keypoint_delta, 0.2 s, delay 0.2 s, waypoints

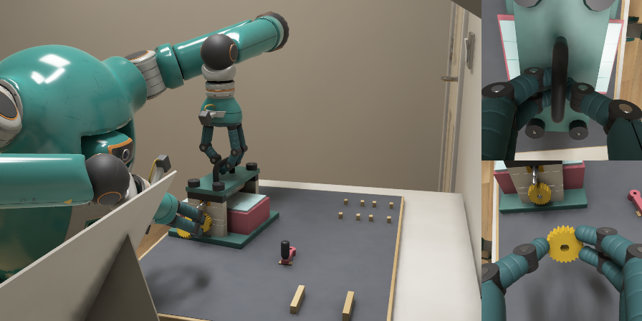R -110 382 956, 38 59 72, 88 0 -47, 25, tips 0 -20 145, 12 20 146, -12 24 146. L -45 338 1165, 0 100 1, -89 0 45, 0, tips 0 5 143, 12 -5 145, -12 -6 144. Base. Camera 1285, -1 27 96, 100 2 0

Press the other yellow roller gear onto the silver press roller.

R495512509522467510495467524t500516494i500490497m500485495 L502493500499499497499499497t500477484i500519490m500516492 B500500500
